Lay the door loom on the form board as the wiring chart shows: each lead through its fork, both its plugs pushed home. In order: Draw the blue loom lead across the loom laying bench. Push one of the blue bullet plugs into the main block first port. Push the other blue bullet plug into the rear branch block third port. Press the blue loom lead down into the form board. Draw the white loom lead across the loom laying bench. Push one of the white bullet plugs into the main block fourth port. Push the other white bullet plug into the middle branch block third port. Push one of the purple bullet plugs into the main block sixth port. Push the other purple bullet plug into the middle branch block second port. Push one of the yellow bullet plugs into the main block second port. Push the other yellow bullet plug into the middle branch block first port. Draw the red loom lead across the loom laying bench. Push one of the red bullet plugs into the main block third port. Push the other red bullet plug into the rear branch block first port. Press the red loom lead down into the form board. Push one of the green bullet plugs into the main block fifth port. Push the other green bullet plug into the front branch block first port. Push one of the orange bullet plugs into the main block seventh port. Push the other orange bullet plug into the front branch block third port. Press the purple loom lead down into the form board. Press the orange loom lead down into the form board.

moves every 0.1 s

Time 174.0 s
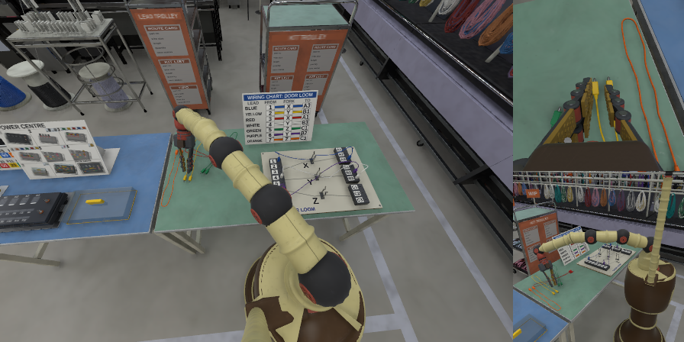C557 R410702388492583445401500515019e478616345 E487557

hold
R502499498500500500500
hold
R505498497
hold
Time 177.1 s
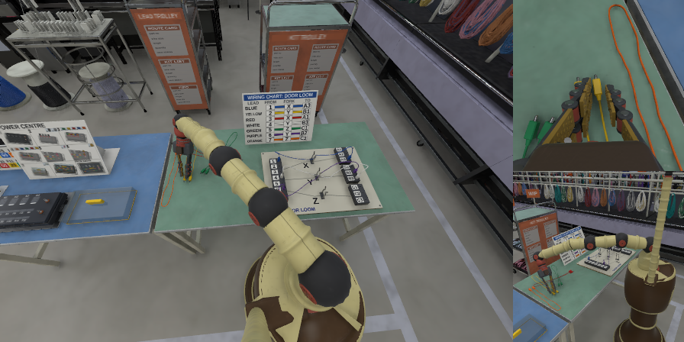C557 R404713387489583445402501521022e475627345 E487557

R503499497
hold
hold
R504499497500501501478
hold
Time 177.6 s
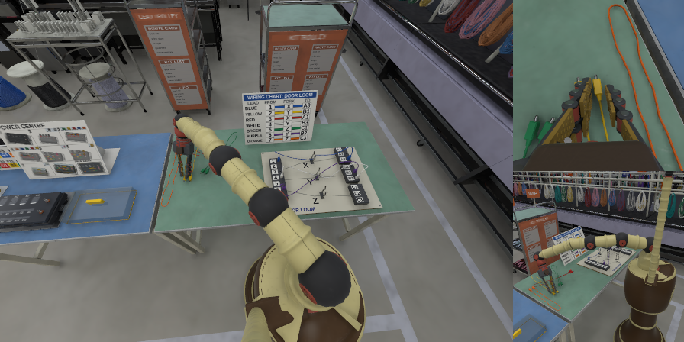C557 R404713387488583445402500522021e475627345 E487557

hold
R504499496
hold
hold
hold
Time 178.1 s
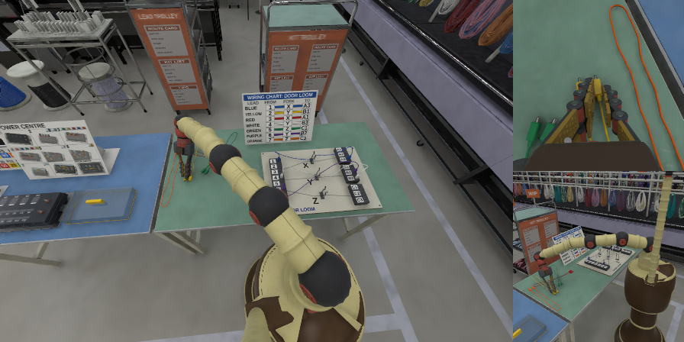C557 R404713387488583445402500522012e476625345 E487557

hold
R502498498
hold
hold
R502490498
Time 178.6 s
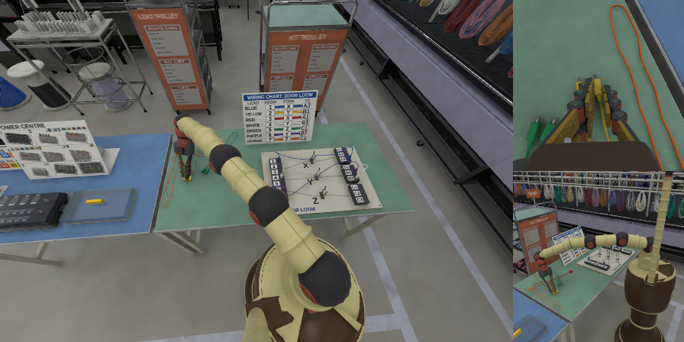C557 R404713387488583445402500522011e476625345 E487557

R502480498
R502464498501500500500
R505455497501501499500
R510458499503506499500
R516469500504512499500
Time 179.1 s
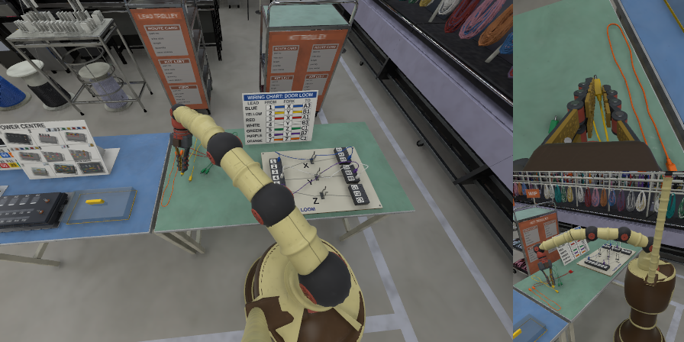C557 R407697387485584448404500527011e478609343 E487557

R520476500504515499500
R523477501506518497500
R528479502507523495500
R534480503509528495500
R541481503509533493500
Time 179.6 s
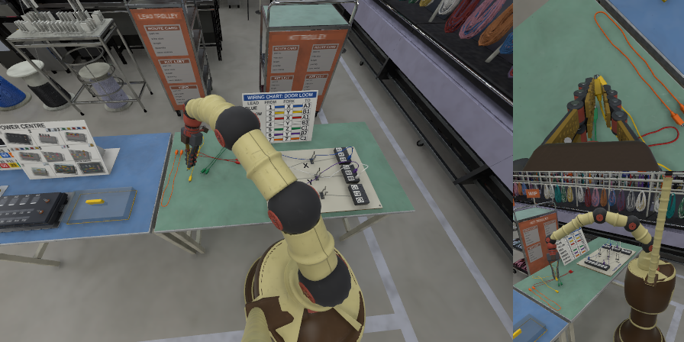C557 R420688388473591468423499564011e491578334 E487557

R549480504510540490500
R554482505509545486500
R556484505507546484500
R555487504505546483500
R554489505502547482500
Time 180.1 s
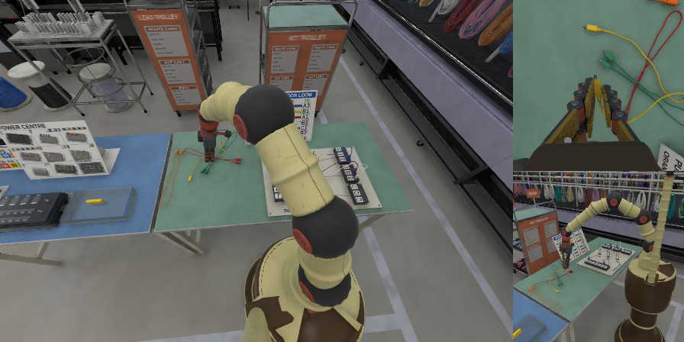C557 R446680391484599499492500600012e505555318 E487557

R554490504499547482500
R554491504496547483500
R554491504494547483500
R553492503491548484500
R551492502489548486500
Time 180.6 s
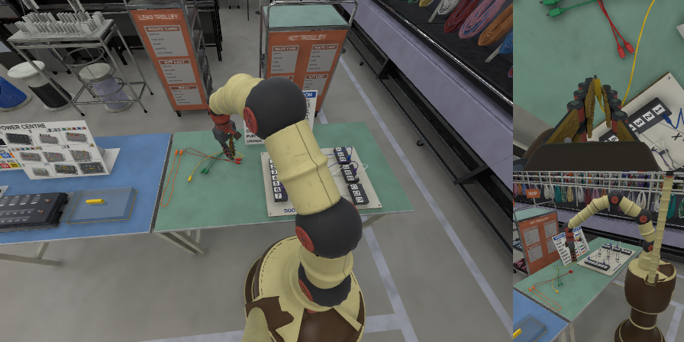C557 R473676392509599491569500572012e510552318 E487557

R550493502487547489500
R550493502485547491500
R549493502483547494500
R548494501482547497500
R547495501482547500500
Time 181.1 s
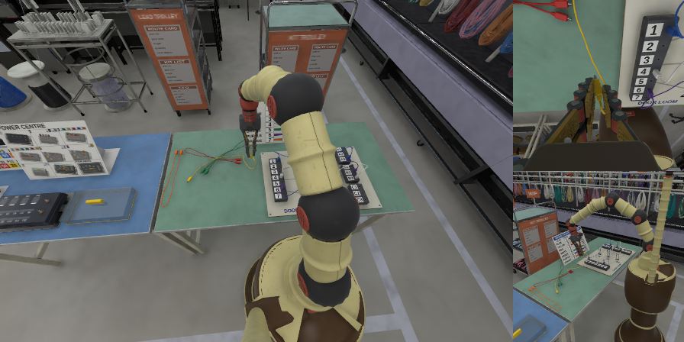C557 R497674392498591459600501497012e521557331 E487557

R545496501483546502500
R543497502484544505500
R540498502486543507500
R539502503488542509500
R538505503490541511500
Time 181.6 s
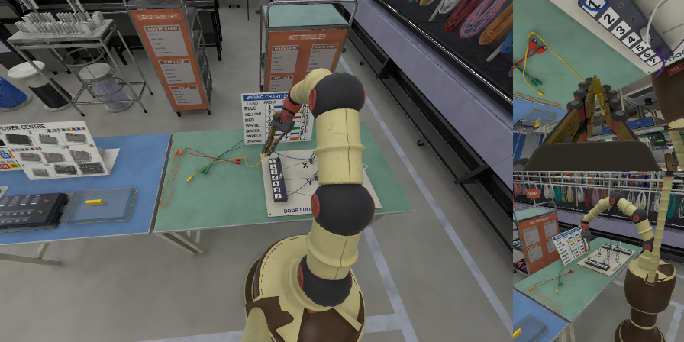C557 R517674394452576456568501427012e544561337 E487557

R537508503491541512500
R536510503493540513500
R535514504495540513500
R532521504497536512500
R525530503499530510500
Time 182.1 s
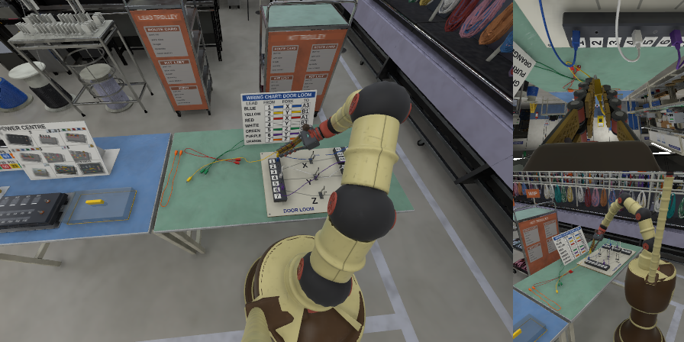C557 R534682396418558495506500400011e566563333 E487557

R516535502500521507500
R507534500
R501526499
R498516499501500499500
R498507498
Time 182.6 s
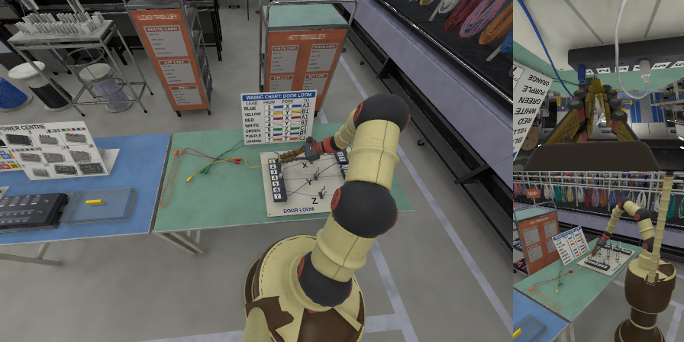C557 R537696396416554506493500400011e574572336 E487557

R499501497
hold
hold
hold
hold
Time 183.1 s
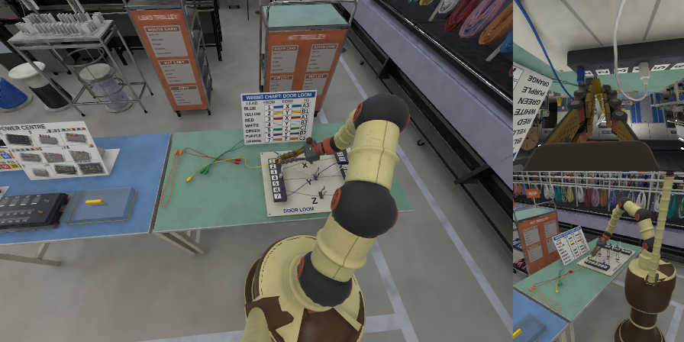C557 R537697396416554506493501400011e574573336 E487557

hold
R498498499
R497498500
R497498500
Re503493514
Re503493513
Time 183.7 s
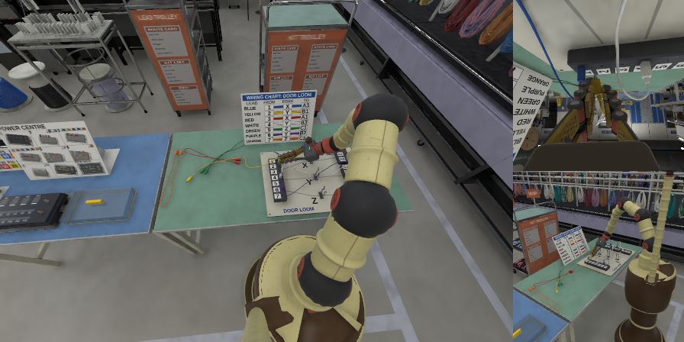C557 R537696397416554506493501400011e573573336 E487557

Re503493513
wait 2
R500498496493500500500
R500498494487500501500
R500498495489500501500
hold
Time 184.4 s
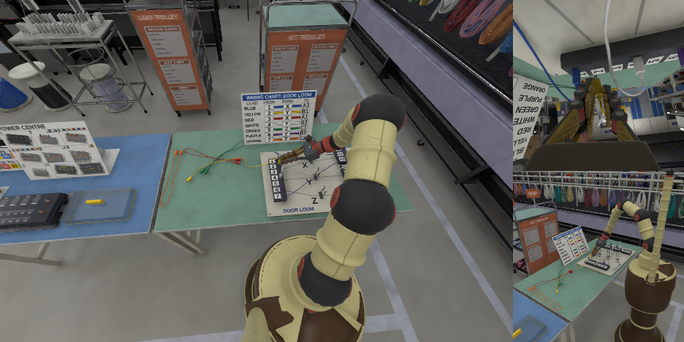C557 R537696395415553500493488401011e574574338 E487557

R499498498
hold
hold
hold
R500504500
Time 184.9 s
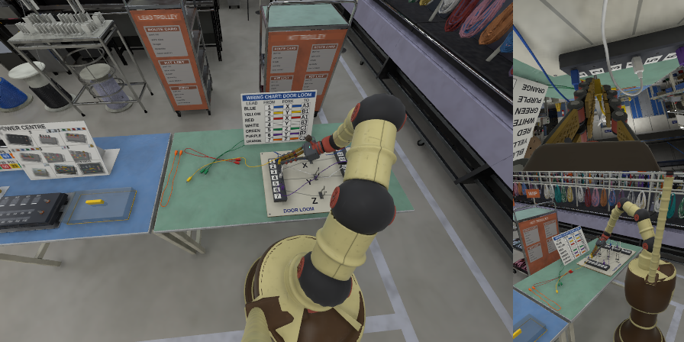C557 R537696395415553500493488401011e574574338 E487557

R500508500
R499509499
R497506499
R497504499
R498503499
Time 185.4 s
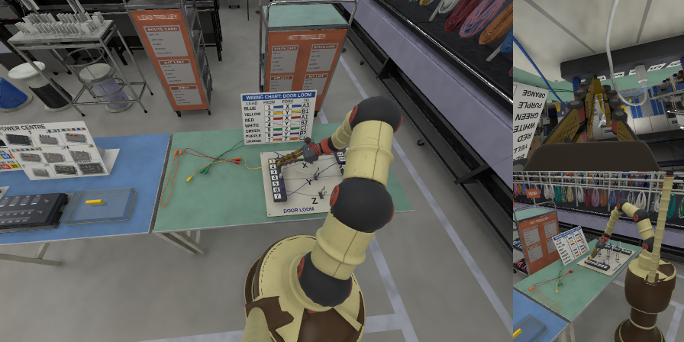C557 R536700396415553500493488401011e574577340 E487557

hold
hold
R499503499
R499505498
R498507498
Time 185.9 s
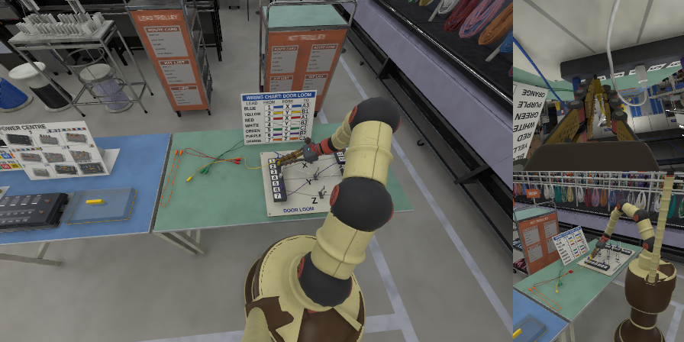C557 R537701396415552499493488401011e574578341 E487557

R498509498
R497509498
R496509498
R496510498
R496510498
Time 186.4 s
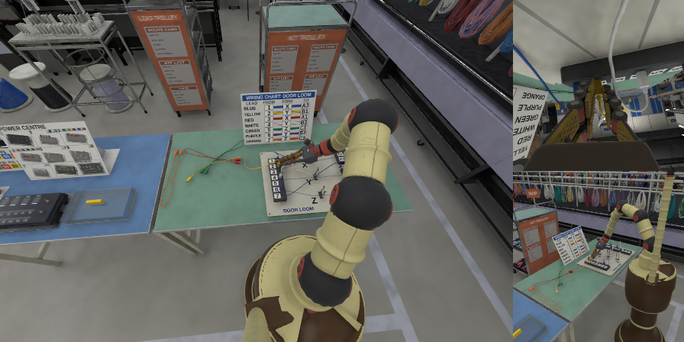C557 R536703397414552500493488401011e574580342 E487557

R499499499500500500500
R498499499500500498500
hold
hold
hold
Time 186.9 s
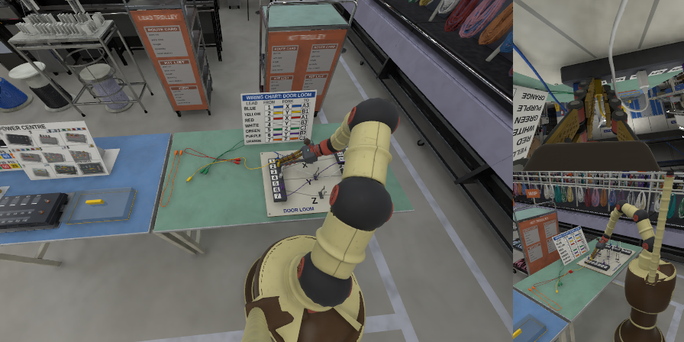C557 R536703396415553499493488401011e574579341 E487557

hold
hold
R498499498
R498500498500501499500
hold
hold
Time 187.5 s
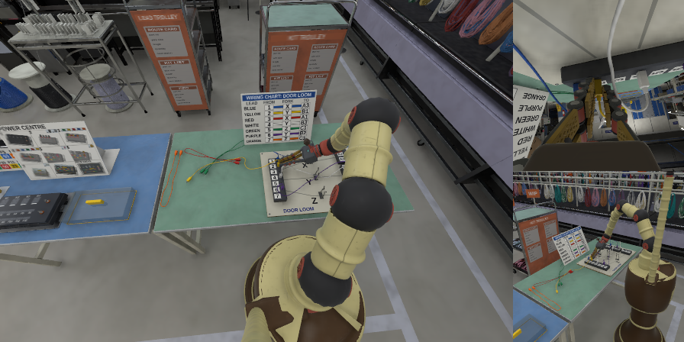C557 R536703396415553500492488401011e574578341 E487557

R499498499
hold
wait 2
R499498499501500500510
R499498499500500500507
hold
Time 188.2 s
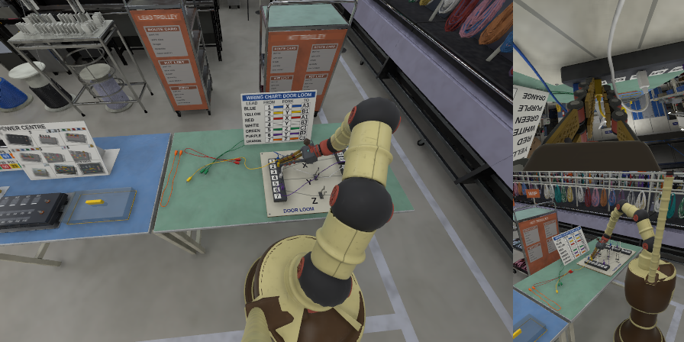C557 R536703396416554500492488401011e574578340 E487557

hold
hold
R500499498
R500499498501500500500
R505496498503500500500
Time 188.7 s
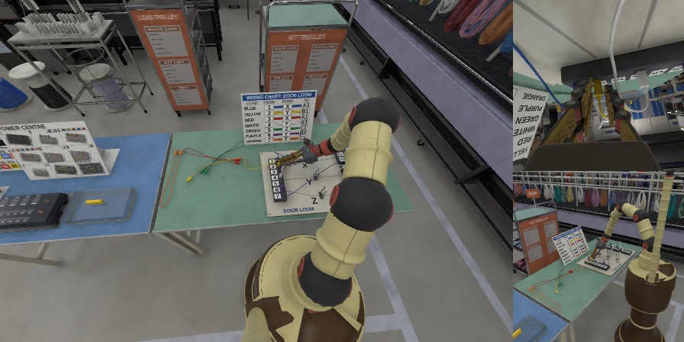C557 R536703396416554500492488401019e574578340 E487557

R511492498505499500500
R515481498507498499500
R514469497508495498500
R503459497507485494500
R491456496504473490500
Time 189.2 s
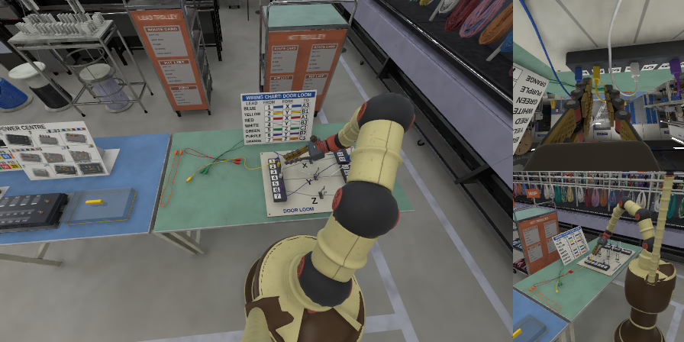C557 R542692395417556499501500400019e574570335 E487557

R481459497503465487500
R478465497503461486500
R473473496505460487500
R469480495507460487500
R462486493509461489500
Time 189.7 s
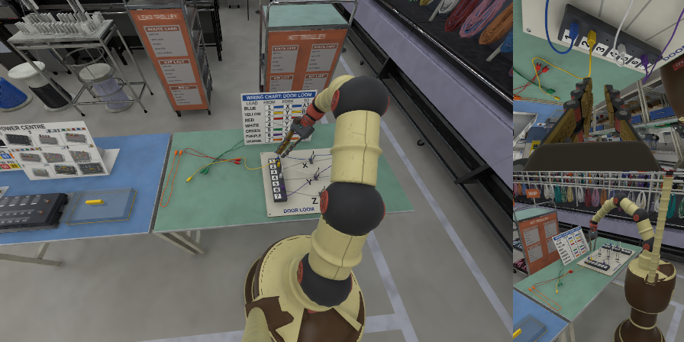C557 R531676393448575459562500422019e554562337 E487557

R457489494510463491500
R452490494511464493500
R449491495512465494500
R446493495513465496500
R444494494513465497500
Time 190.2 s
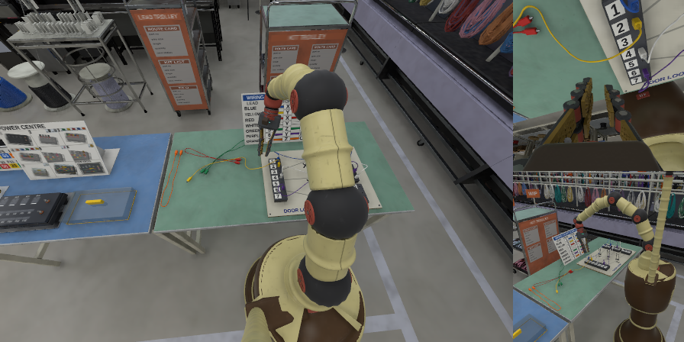C557 R510673392485587454595500469019e530557333 E487557

R442495495514462499500
R440496495515459502500
R442499495516457505500
R444500496516456507500
R446503496515455510500
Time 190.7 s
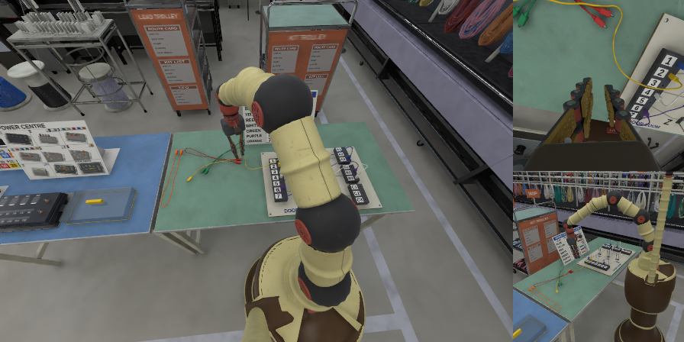C557 R478672390510598481588500547019e512552321 E487557

R446506496513455512500
R448511496511455514500
R448513496509455516500
R451516496507456517500
R453517496504458518500
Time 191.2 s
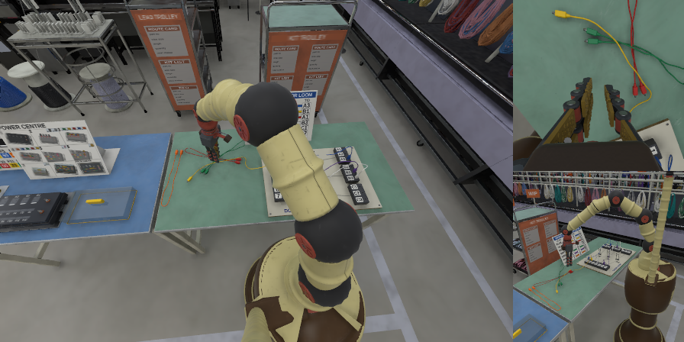C557 R452677389495600501534501594019e505552315 E487557

R456519496501460517500
R458520496499461517500
R460521496497462516500
R462521496495463515500
R465522496494465514500
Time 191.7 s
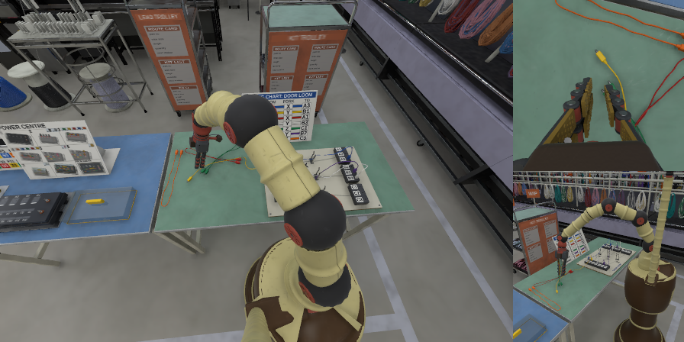C557 R427689387470594485458501591019e498565325 E487557

R467522496492467513500
R470522495491469511500
R473521495491470510500
R480517496493476508500
R487512497494484505500
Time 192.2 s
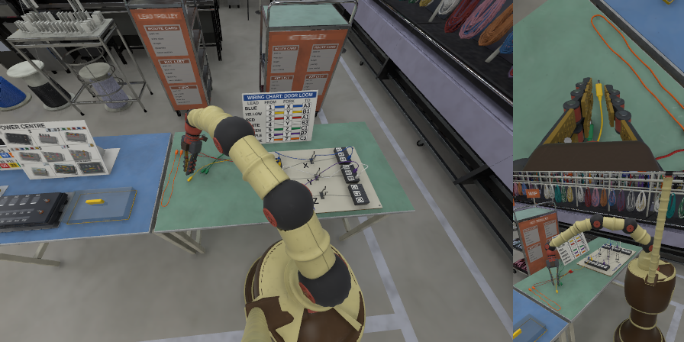C557 R412701384471585456417501556019e487592339 E487557

R495505498497492503500
R500501499499497502500
hold
hold
hold
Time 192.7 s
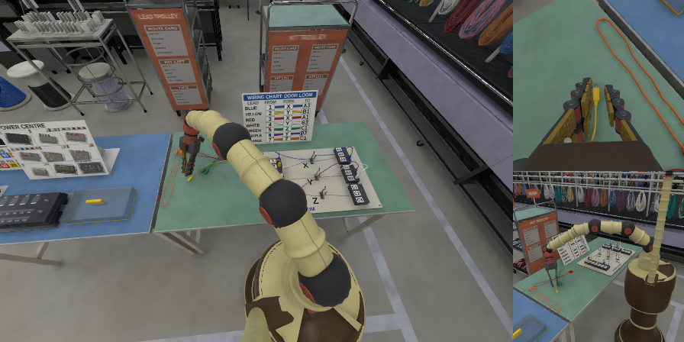C557 R410702385473583451413500549019e484598341 E487557

hold
hold
R503498500
hold
hold
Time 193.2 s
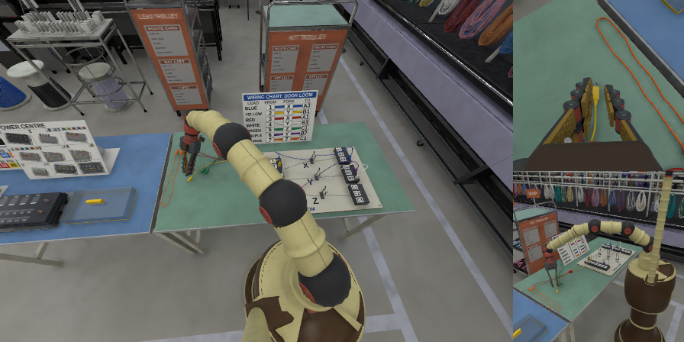C557 R410703385472583451413500550019e485598341 E487557

hold
R503502498500503500500
R505507497500506500500
R506515496500507500500
R505519497500506501500
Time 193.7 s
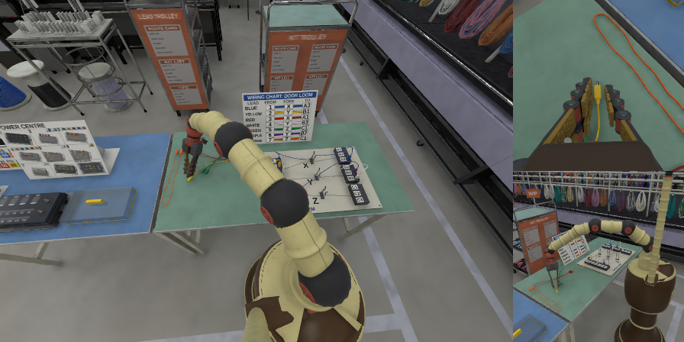C557 R411706384470583453417500555019e486597341 E487557

R504519498
R502514499
R501507499
R501503499
R502500499500501500500
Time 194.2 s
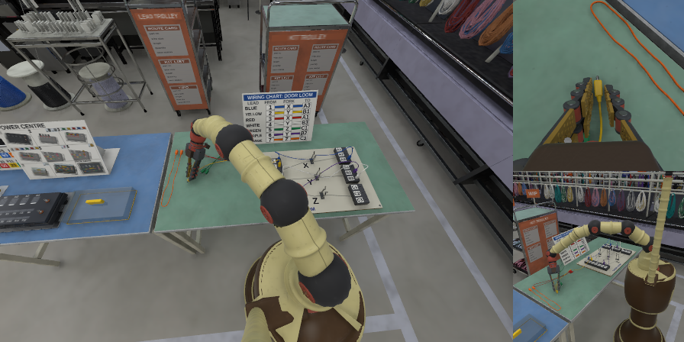C557 R412713384468583454418500557019e486600342 E487557

hold
hold
hold
hold
R503499500500500500481
hold
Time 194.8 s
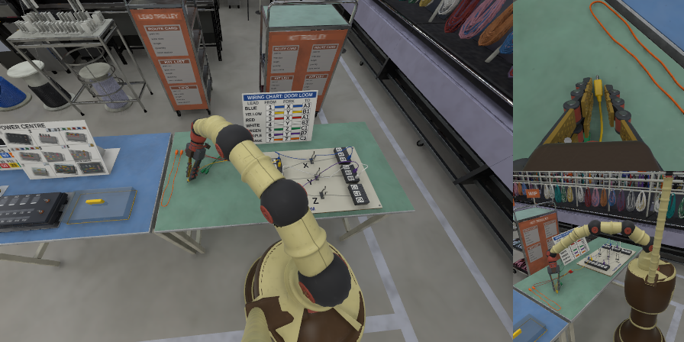C557 R412713385467582454419500558019e486600342 E487557

hold
hold
hold
R501499500
hold
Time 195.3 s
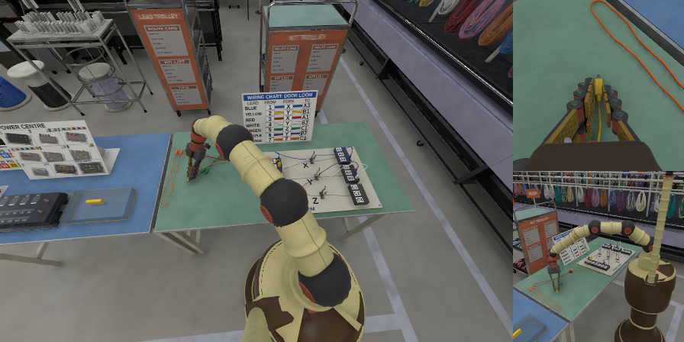C557 R412714385468582454419501558012e486601342 E487557

hold
hold
hold
hold
hold
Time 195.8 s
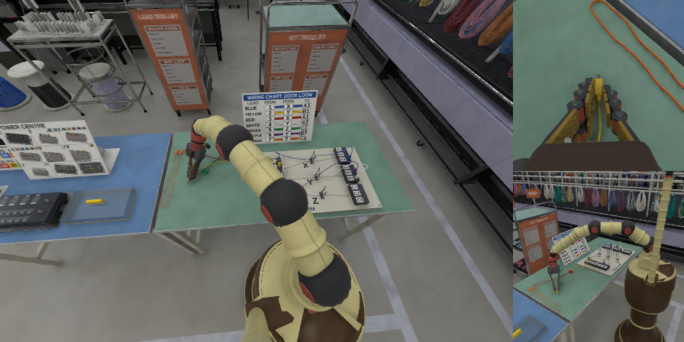C557 R412714385468582454419501558011e486601343 E487557

R501491499504500498500
R501481500508500496500
R501466499513500493500
R504455499516501490500
R512449501515509489500
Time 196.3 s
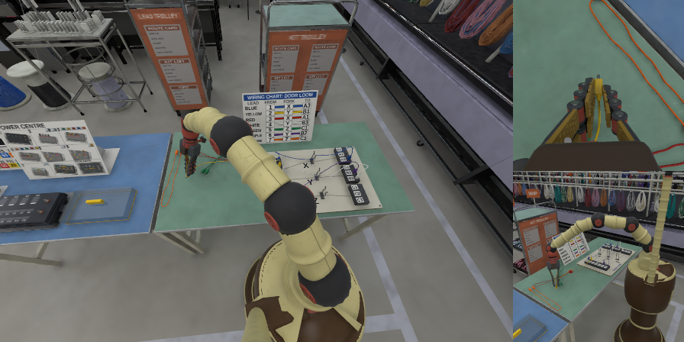C557 R413700385476593471420498560011e486586334 E487557

R523451503512519489500
R536460506508531491500
R545467508505540492500
R552473508502545494500
R554476508501547494500
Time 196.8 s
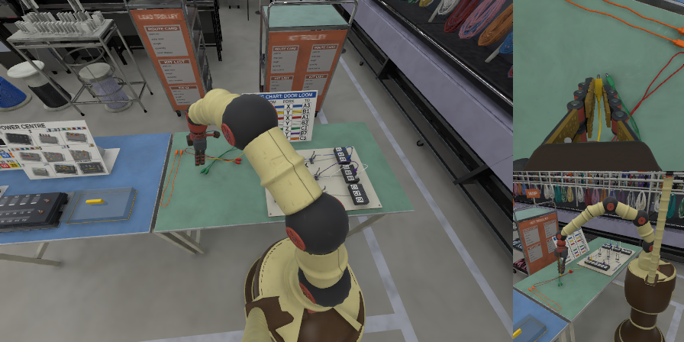C557 R433683388479598495471499596011e498561320 E487557

R555480507500549495500
R556482507500550495500
R558484508499550496500
R559485508499549497500
R561487508498549498500
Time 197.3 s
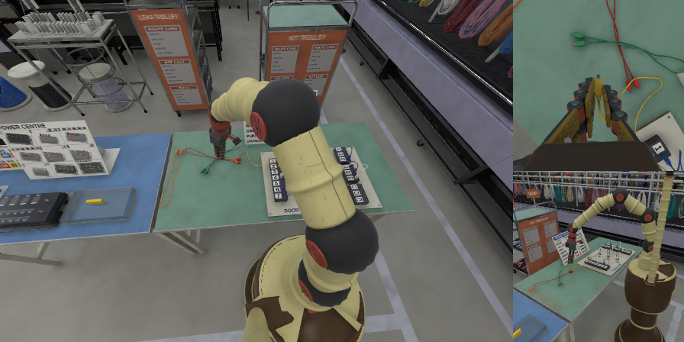C557 R462675392487599509554499584011e513548311 E487557

R562487509499550499500
R564487509499550500500
R565487509499550500500
R566488510499550499500
R566490510499549499500
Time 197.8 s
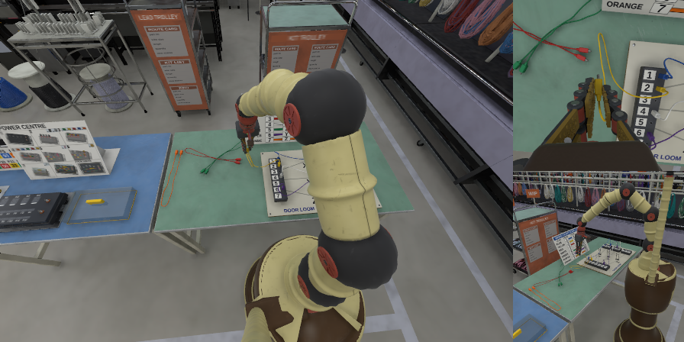C557 R494670397497599515599501512011e525541306 E487557

R566492510500548499500
R567492509500546499500
R568493508500545499500
R567496506500543499500
R565503504505542495500
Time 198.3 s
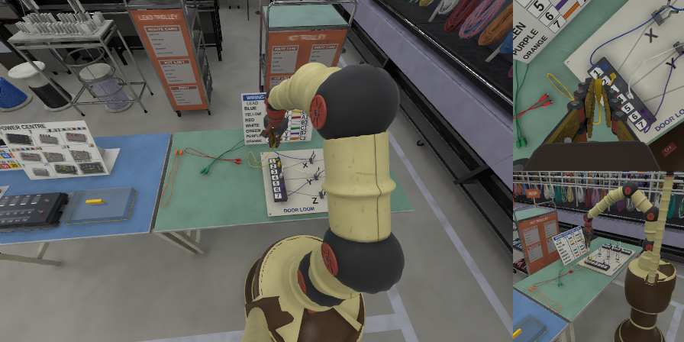C557 R527667400509599512578501437011e534540305 E487557

R562510502511540488500
R558516498514536481500
R553519495514531477500
R552521493511524478500
R555522492508516483500
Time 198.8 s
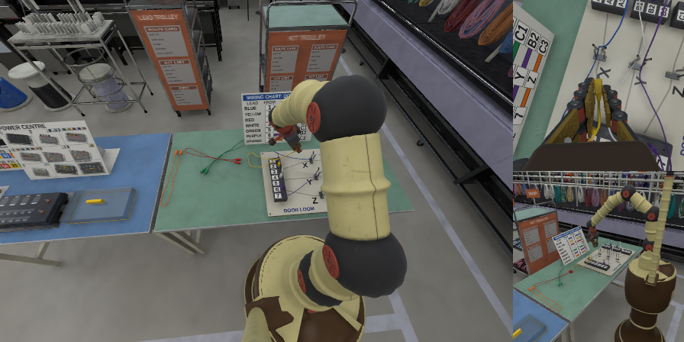C557 R555677399547587517534500406011e535545309 E487557

R556520488503509489500
R554517483499503494500
R548513481496499497500
R542511481495497497500
R536509483495496497500
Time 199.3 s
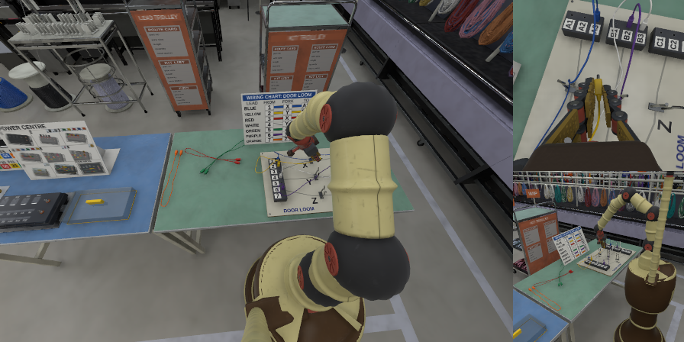C557 R579685390554583513532494405011e541549311 E487557

R531509484495495497500
R524506487496495498500
R516503490497496499500
R508501494
R503500496
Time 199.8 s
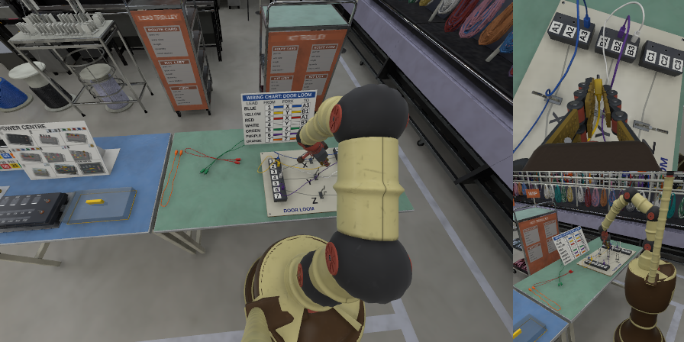C557 R587688385555583513538489408011e545550310 E487557

R500499498500500499500
R500498499
hold
hold
R502503497499500500500
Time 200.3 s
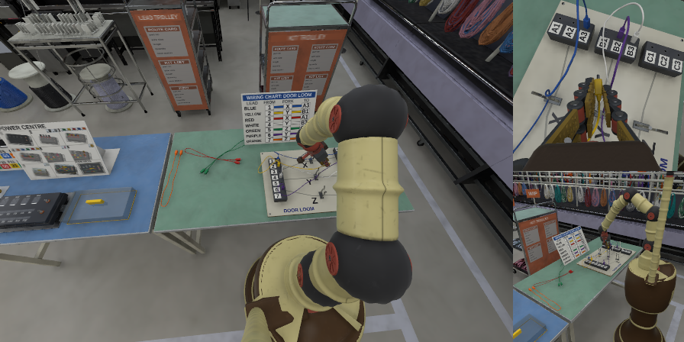C557 R588688385556582512538489408011e545550310 E487557

R504508496498500499500
R508515497498500499500
R510520500498500499500
R513523502498500499500
R515524503498500499500
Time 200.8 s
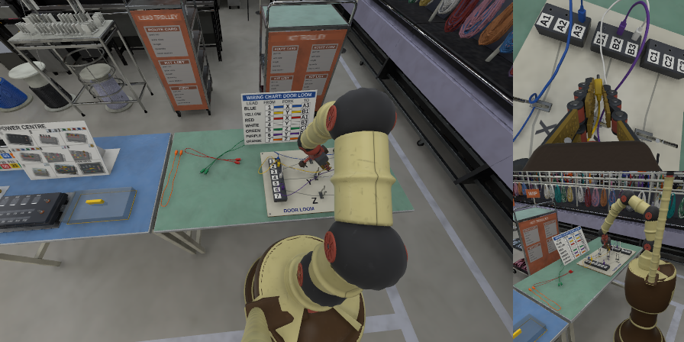C557 R593698385557582508537484409011e547556317 E487557

R518522505
R521519508500500499500
R525509513
R529498518501500501500
R533487519502503507500
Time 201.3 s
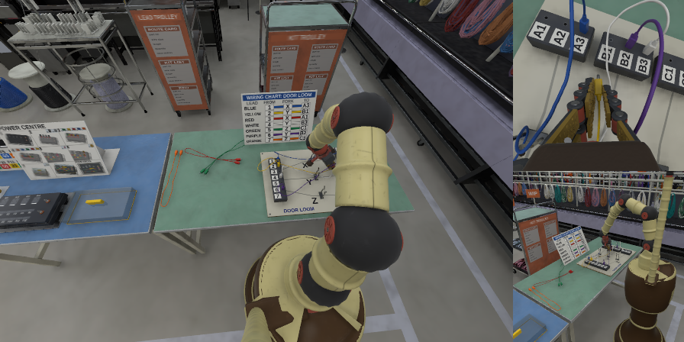C557 R605704392556582507536484408011e554563324 E487557

R535481516501507513500
R532479512499510520500e533492504
R526480509497512524500
R525484506497513527500
R528488505498514529500
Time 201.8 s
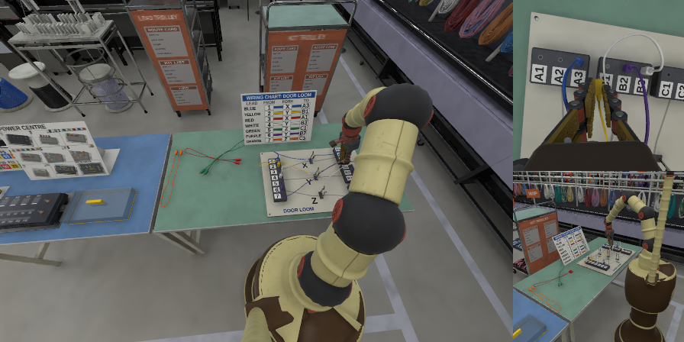C557 R620696397521598497522492403011e570560325 E487557

R531491502499514530500
R532492499500514530500
R533494496500512529500
R533496495500510529500
R534500495500507527500
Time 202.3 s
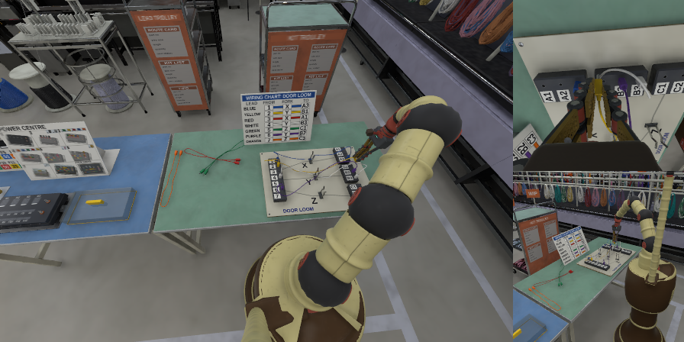C557 R637693397470595497503498400011e597573327 E487557

R535505495501505525500
R531507496501503522500
R524507496501502520500
R518505496500502518500
R511504495500502518500
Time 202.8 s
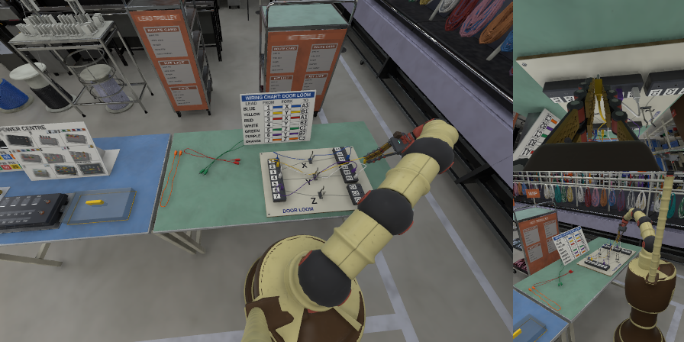C557 R651697395438579501498500400011e619602328 E487557

R494502494500503520500
R477500494500503521500
R469497495500502517500
R470497495500501511500
R473497496500501507500
